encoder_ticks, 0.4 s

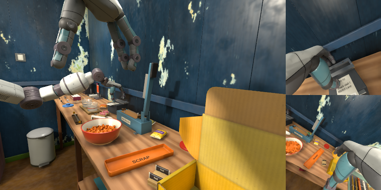R joints 112 78 -42 130 82 -95 47, 576 -353 360, 0 0 -100, 100 0 0, 119, tips 21 -14 152, 30 130 154, 6 130 155. L joints 87 37 -30 79 34 -68 29, 984 374 103, 19 -6 -98, -97 -17 -18, 64, tips 21 -15 153, 33 -99 155, 9 -100 155. Torso joints 309. Base. Camera 472 -652 345, 58 79 -18, 81 -59 2
3317,2933,1568,3524,2977,971,2588,119,21,-14,152,30,130,154,6,130,155,3036,2470,1703,2943,2433,1272,2376,64,21,-15,153,33,-99,155,9,-100,155,309,0,0,2048

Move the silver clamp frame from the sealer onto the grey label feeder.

3317,2932,1568,3523,2977,971,2588,119,21,-14,152,30,130,154,6,130,155,3034,2470,1703,2944,2427,1279,2377,60,21,-19,153,33,-99,154,9,-100,155,309,0,0,2048
